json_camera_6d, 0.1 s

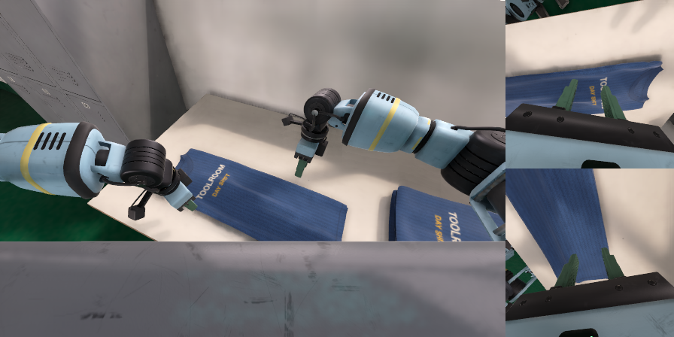R 154 -1 615, -7 72 69, 47 -59 66, 44. L -185 89 550, 8 47 88, -71 -59 39, 44. Base. Head 0 52. Camera 1432, 0 -62 -79
{"right": {"position": [0.154, -0.001, 0.615], "rotation": [-0.879, -0.372, 0.298, 0.472, -0.590, 0.656], "gripper": 0.044}, "left": {"position": [-0.185, 0.089, 0.550], "rotation": [-0.704, 0.651, -0.283, -0.705, -0.595, 0.386], "gripper": 0.044}, "base": [0.000, 0.000, 0.000], "head": [0.000, 0.908]}

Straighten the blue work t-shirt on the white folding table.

{"right": {"position": [0.147, -0.007, 0.620], "rotation": [-0.940, -0.282, 0.193, 0.334, -0.636, 0.695], "gripper": 0.044}, "left": {"position": [-0.175, 0.089, 0.550], "rotation": [-0.672, 0.681, -0.291, -0.736, -0.569, 0.367], "gripper": 0.044}, "base": [0.000, 0.000, 0.000], "head": [-0.001, 0.908]}
